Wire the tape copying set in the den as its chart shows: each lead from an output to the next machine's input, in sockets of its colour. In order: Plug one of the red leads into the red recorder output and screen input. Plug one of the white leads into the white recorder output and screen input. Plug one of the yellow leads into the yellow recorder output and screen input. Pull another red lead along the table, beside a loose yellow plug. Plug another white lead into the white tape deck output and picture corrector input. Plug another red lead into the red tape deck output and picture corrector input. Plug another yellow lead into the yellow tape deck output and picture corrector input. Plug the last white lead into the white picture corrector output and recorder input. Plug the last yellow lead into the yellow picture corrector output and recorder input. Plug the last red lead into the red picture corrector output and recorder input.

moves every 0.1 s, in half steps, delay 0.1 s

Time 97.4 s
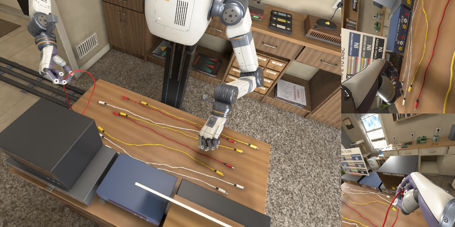C552 R420632378570567475467500406000t517542607i519551608m507545563r490543556l478542551e379569488 L556669338533585459578500562005t518467606i518438608m506457574r490460566l479461559e614652428

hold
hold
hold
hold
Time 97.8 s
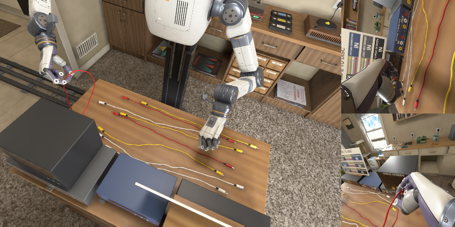C552 R420632378570567475467500406000t517542607i519551608m507545563r490543556l478542551e379569488 L556669338533585459578500562005t518467606i518438608m506457574r490460566l479461559e614652428

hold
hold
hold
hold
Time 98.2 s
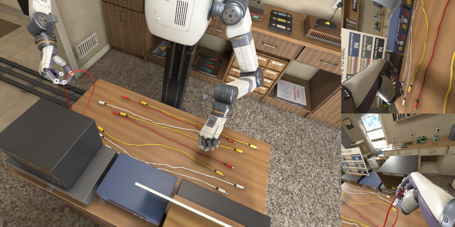C552 R420632378570567475467500406000t517542607i519551608m507545563r490543556l478542551e379569488 L556669338533585459578500562005t518467606i518438608m506457574r490460566l479461559e614652428

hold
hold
Re498512506
R498500500
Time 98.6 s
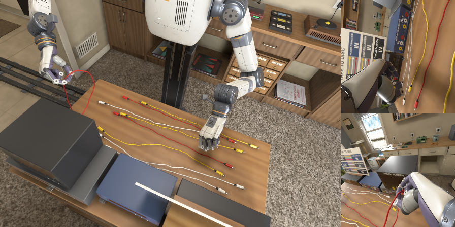C552 R420632378570567475467500406000t517542607i519551608m507545563r490543556l478542551e379570488 L556669338533585459578500562005t518467606i518438608m506457574r490460566l479461559e614652428

hold
hold
hold
hold
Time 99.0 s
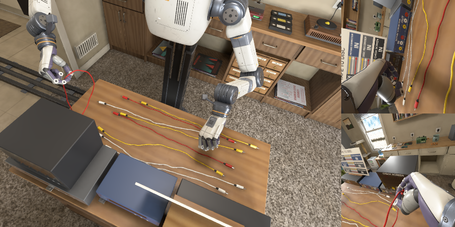C552 R419632378570567475467500406000t517542607i519551608m507545563r490543556l478542551e378571489 L556669338533585459578500562005t518467606i518438608m506457574r490460566l479461559e614652428

hold
Re500506500
Re498516506
hold
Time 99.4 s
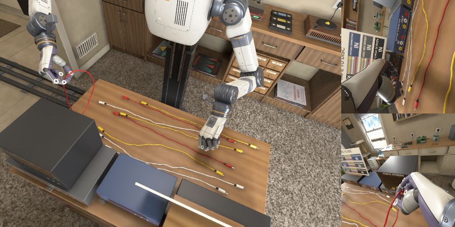C552 R419632378570567475467500406000t517542607i519551608m507545563r490543556l478542551e378572489 L556670338533585459578500562005t518467606i518438608m506457574r490460566l479461559e614652428

hold
hold
hold
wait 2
R496498502
